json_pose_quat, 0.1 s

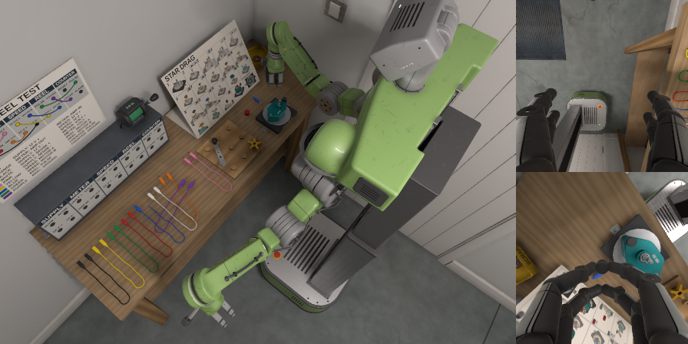R 537 -261 131, 1 0 -100, -75 66 0, 12, tips 18 -13 146, 18 15 146, -18 5 143, -18 -7 143. L 150 567 152, 1 -1 -100, 100 0 1, 126, tips 18 74 147, 18 -74 147, -18 -74 147, -18 74 147. Base. Camera -26 639 1309, 26 -39 -88, -79 -62 4
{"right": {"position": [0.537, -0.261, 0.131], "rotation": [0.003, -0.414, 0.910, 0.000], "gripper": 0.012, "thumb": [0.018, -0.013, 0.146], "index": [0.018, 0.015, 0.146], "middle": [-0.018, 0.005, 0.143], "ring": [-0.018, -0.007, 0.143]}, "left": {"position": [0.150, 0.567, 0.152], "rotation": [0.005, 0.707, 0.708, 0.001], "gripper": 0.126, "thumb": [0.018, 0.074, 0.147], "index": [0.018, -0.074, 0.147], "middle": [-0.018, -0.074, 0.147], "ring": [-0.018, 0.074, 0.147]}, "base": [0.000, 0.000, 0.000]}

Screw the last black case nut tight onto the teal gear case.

{"right": {"position": [0.523, -0.245, 0.136], "rotation": [0.002, -0.608, 0.794, 0.000], "gripper": 0.000, "thumb": [0.018, -0.003, 0.141], "index": [0.018, -0.002, 0.139], "middle": [-0.018, -0.002, 0.139], "ring": [-0.018, 0.001, 0.140]}, "left": {"position": [0.151, 0.567, 0.152]}}
